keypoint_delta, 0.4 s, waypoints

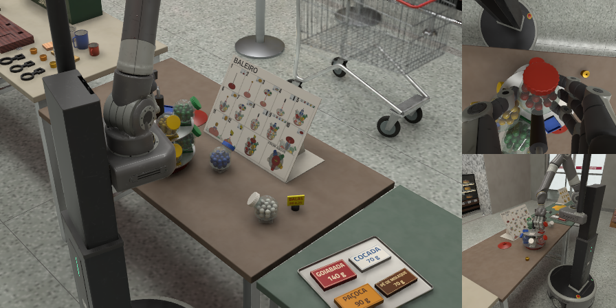R -320 1254 2016, -8 100 1, -68 -6 73, 71, tips 0 -49 176, 30 35 178, 0 46 178, -30 33 178. Base. Camera 1493, -1 58 82, 100 1 0

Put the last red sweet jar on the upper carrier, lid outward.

R501511498487500513509500492t500526495i500485497m500487498r500487497
